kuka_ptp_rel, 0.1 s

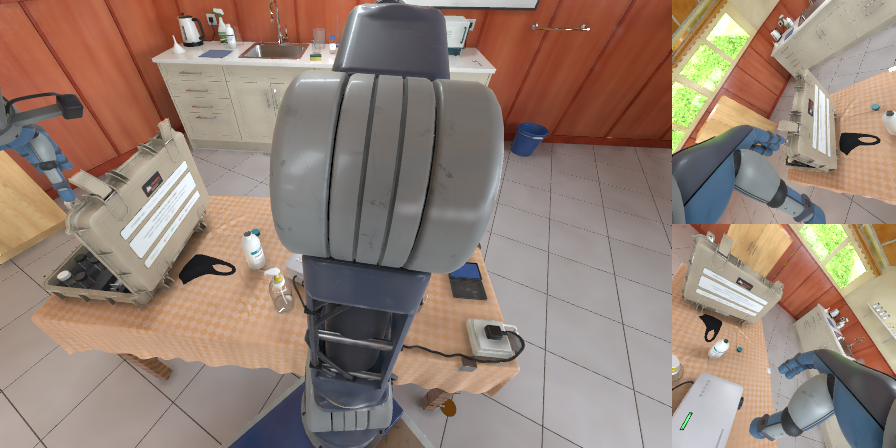R joints 37 -4 -12 100 30 63 -57, 522 -374 555, -1 2 -100, 100 0 -1, 63, tips 13 1 105, 20 75 105, 5 78 105, -8 34 55. L joints -10 -1 1 92 -9 52 14, 653 56 577, 0 1 -100, -100 1 0, 81, tips 13 10 103, 18 -89 104, 3 -89 105, -11 -90 102. Torso joints 597. Camera 124 -51 830, 54 -44 -72, -63 -77 0

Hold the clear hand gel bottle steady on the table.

R: PTP_REL {A1 0.08, A2 2.38, A3 -0.30, A4 0.39, A5 1.18, A6 -0.36, A7 -0.93}
R: GRIP(56.8)
R: SET_thumb({thumb_x 0.0, thumb_y 2.9, thumb_z 0.1})
R: SET_index({index_x -0.1, index_y -1.1, index_z 0.0})
R: SET_middle({middle_x 0.0, middle_y -3.6, middle_z 0.0})
L: PTP_REL {A1 0.07, A2 2.07, A3 -0.06, A4 0.18, A5 -0.66, A6 -1.69, A7 -0.20}
